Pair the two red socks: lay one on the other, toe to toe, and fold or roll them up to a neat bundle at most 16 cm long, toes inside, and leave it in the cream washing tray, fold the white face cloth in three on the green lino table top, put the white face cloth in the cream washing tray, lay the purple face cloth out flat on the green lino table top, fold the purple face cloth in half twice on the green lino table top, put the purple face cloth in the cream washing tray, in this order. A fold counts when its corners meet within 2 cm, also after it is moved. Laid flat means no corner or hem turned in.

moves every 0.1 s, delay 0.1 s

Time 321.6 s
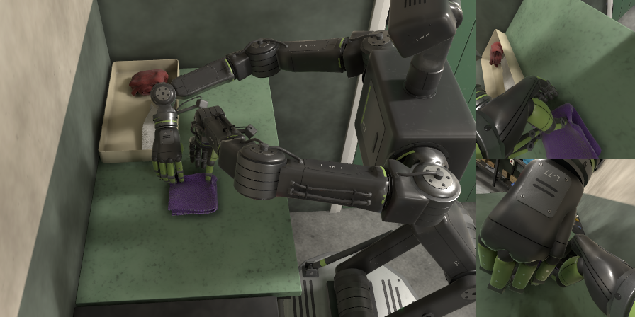C547 R456764477510595470506469405004t516529624i522548625m503548626r487547622l472549610e514714542 L476764484488594468506469405050t515486624i521421625m504421625r487420622l472419609e507682411

L501498499
L501497499
L502496499
L502495499
L501494499
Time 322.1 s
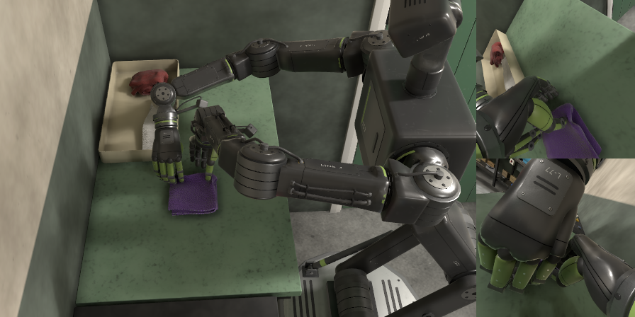C547 R456764477510595470506469405004t516529624i522548625m503548626r487547622l472549610e514714542 L476763484488594468506469405050t515486624i521421625m504421625r487420622l472418609e507682411

L500493499
L501492499
L501491499
L501489499
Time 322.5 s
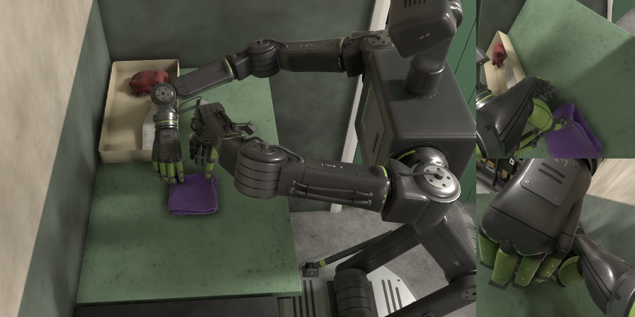C547 R456764477510595470506469405004t516529624i522548625m503548626r487547622l472549610e514714542 L476760484488594468506469405050t515486624i521421625m504421625r487420622l472418609e507681411

L501484499
L501483496501500500500
L502487489503500500500
L504490479506500500500
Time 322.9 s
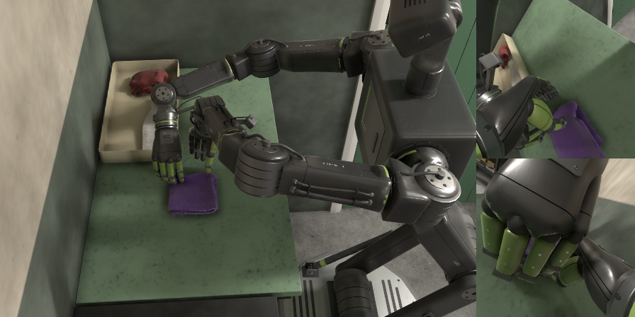C547 R456764477510595470506469405004t516529624i522548625m503548626r487547622l472549610e514714542 L476755484488594469506469405050t515486624i521421625m504421625r487420622l472418609e507678409

L505488466509500500500
L504487456511500500500
L502488451513500500500e513505436
L497492451514499500500e517513439
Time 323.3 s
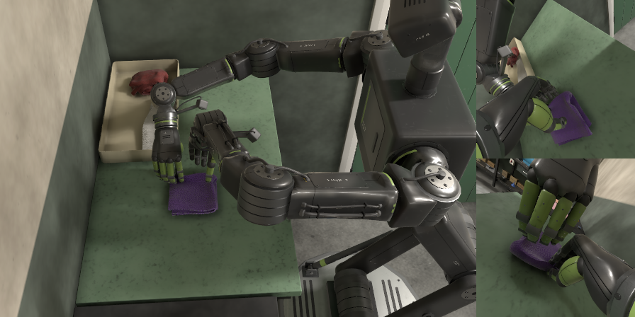C547 R456764477510595470506469405004t516529624i522548625m503548626r487547622l472549610e514714542 L477750471487597481506481402050t515486624i521421625m504421625r487420622l472418609e509677389

L487498453513497499500e518523447
L479504455513496498500e518531456
L474508457513496498500e517533466
L472510460513496499500e515533475
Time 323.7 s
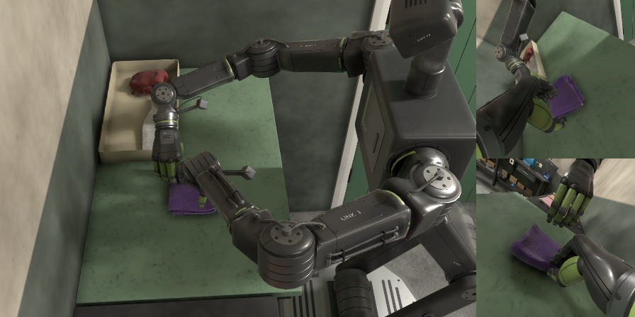C547 R456764477510595470506469405004t516529624i522548625m503548626r487547622l472549610e514714542 L472749451488599501509502400050t515486624i521421625m504421625r487420622l472418609e517685365

Re499498499 L469511465514495499500
L466512473514495500500
L463514480514495501500
L467514487512496501500
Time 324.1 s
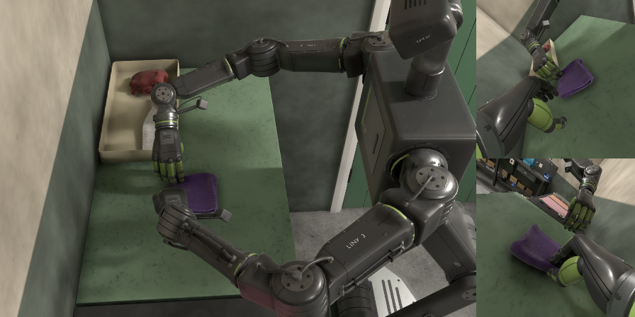C547 R456764476510595470506469405004t516529624i522548625m503548626r487547622l472549610e514713542 L458753436489597521516523404050t515486624i521421625m504421625r487420622l472418609e522699357

L476510493509497500500
L486505497505498500500
L495501499502499501500
hold
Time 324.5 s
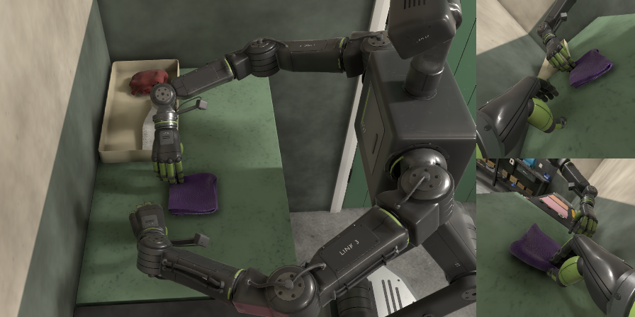C547 R456764476510595470506469405004t516529624i522548625m503548626r487547622l472549610e514713542 L445758433487593535521537410050t515486624i521421625m504421625r487420622l472418609e521710363

hold
hold
hold
hold
L501498502
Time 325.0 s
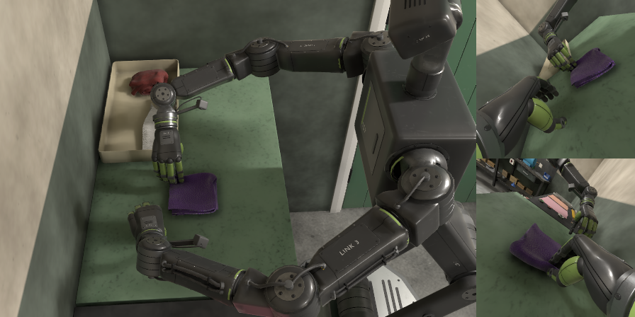C547 R456764476510595470506469405004t516529624i522548625m503548626r487547622l472549610e514713542 L445758433487593535521537410050t515486624i521421625m504421625r487420622l472418609e521710363

hold
L501499501
hold
Rt504538484
Rt503530489i498488494m502497496r499507502l498506501
Rt500505499i500513502m501518501r498524503l497521503
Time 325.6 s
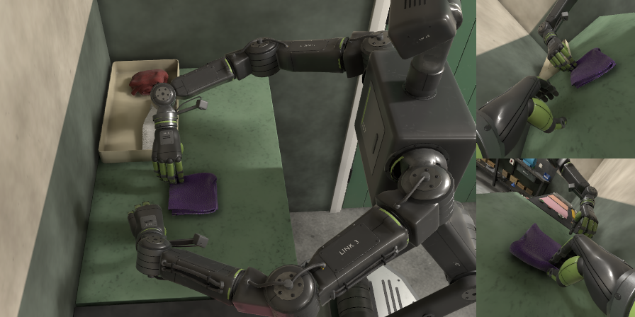C547 R456764476510595470506469405004t516529624i522548625m503548626r487547622l472549610e514713542 L445758433487593535521537410050t515486624i521421625m504421625r487420622l472418609e521710363

Rt499481501i500531502m500533501r499532501l499532501
Rt499473501i499536500m500534500r500529499l503529499
Rt500473500i499531497m500523498r502516498l504516498
Rt500488499i499514498r502511498l502511497
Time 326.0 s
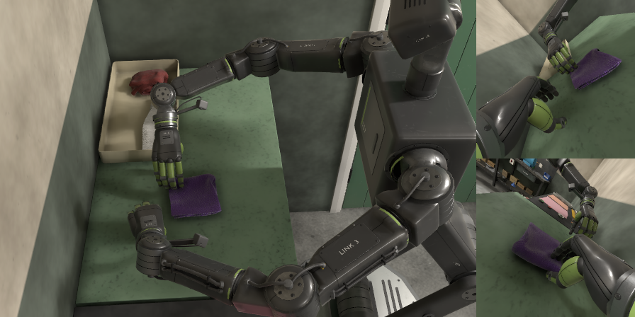C547 R456764477510595470506469405044t515517625i521575627m503577627r486577623l470579612e514713542 L445758433487593535521537410050t515486624i521421625m504421625r487420622l472418609e521710363

Rt500498499i500503499r501506499
Rt500501500
R501498501
R501497501
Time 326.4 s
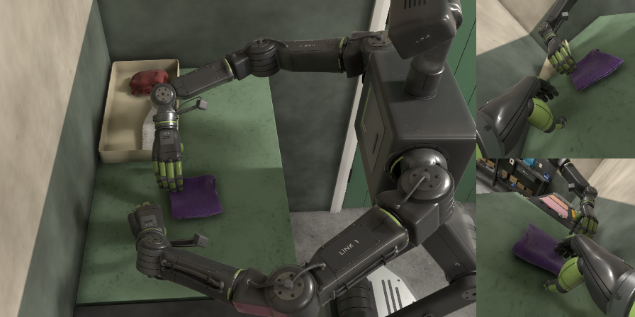C547 R456764476510595470506469405067t515506624i521588625m504587625r488587622l472589609e514713542 L445758433487593535521537410050t515486624i521421625m504421625r487420622l472418609e521710363

R501495500
R502494500
R502493500
R501492501
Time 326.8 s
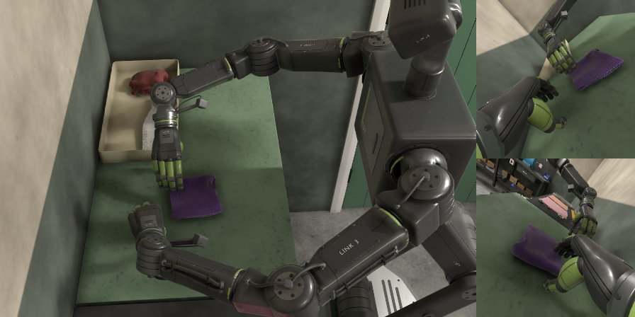C547 R456763477510595470506469405066t515506624i521588625m504587625r488588622l472590609e514713543 L445758433487593535521537410050t515486624i521421625m504421625r487420622l472418609e521710363

R501491500
R501490500
R502486500
R502483500
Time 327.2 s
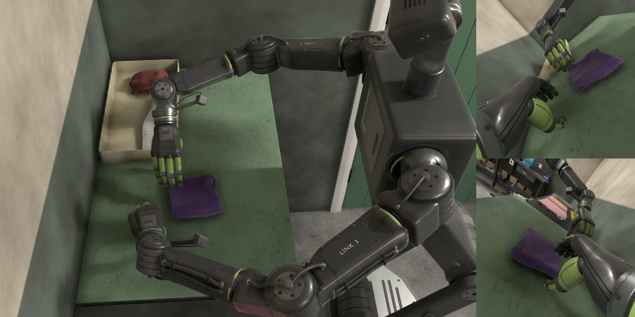C547 R456760477510595470506469405066t515506624i521588625m504587625r488588622l472590609e514711544 L445758433487593535521537410050t515486624i521421625m504421625r487420622l472418609e521710363

R502485500502500501500
R502490500504501501500
R505492498508501502500
R508491495513501504500
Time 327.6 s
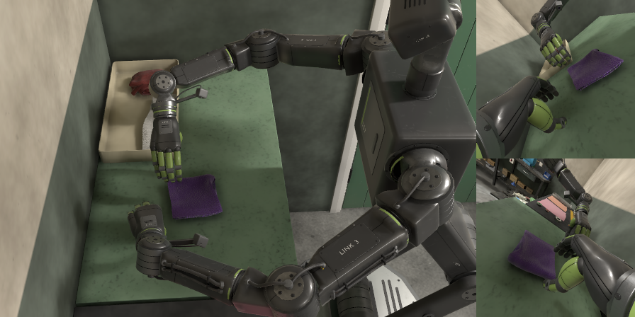C547 R456754477509596473506472404066t515506624i521588625m504587625r488588622l472590609e514708545 L445758433487593535521537410050t515486624i521421625m504421625r487420622l472418609e521710363

R512492489515500505500e497477501
R517495483514500505500
R517498484511500505500
R513500488507500504500
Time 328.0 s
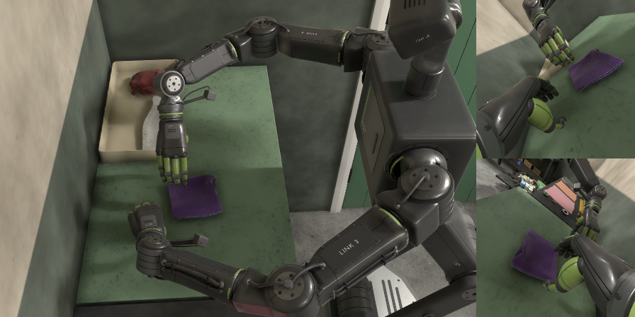C547 R461752473503600493506493400066t515506624i521588625m504587625r487588622l472590609e513700547 L445758433487593535521537410050t515486624i521421625m504421625r487420622l472418609e521710363

R508500494
hold
R501500501500500500500
hold
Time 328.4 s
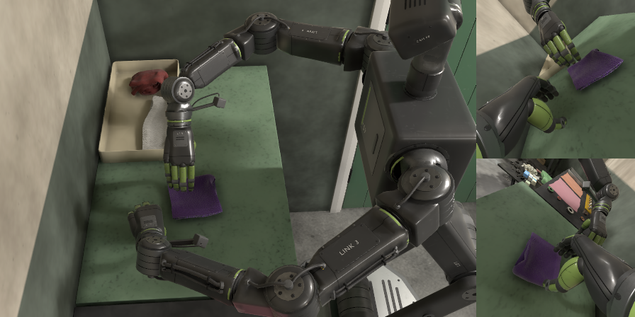C547 R464752470499600500506500400066t515506624i521588625m504587625r487588622l472590609e513697546 L445758433487593535521537410050t515486624i521421625m504421625r487420622l472418609e521710363

hold
R499501496498500500500
R495504491494501500500
R492508487490501499500
